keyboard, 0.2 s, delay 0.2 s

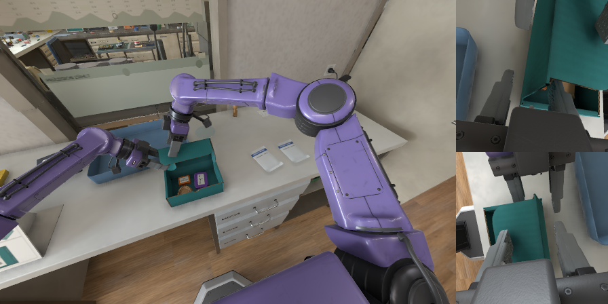R -198 387 391, -40 91 -14, -34 0 94, 54. L -246 461 389, 67 70 23, 32 0 -95, 47. Base. Camera 598, 0 73 69, 100 0 0

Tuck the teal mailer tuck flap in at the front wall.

R> x1 L> a5 f10 s31 k4 j11 z24
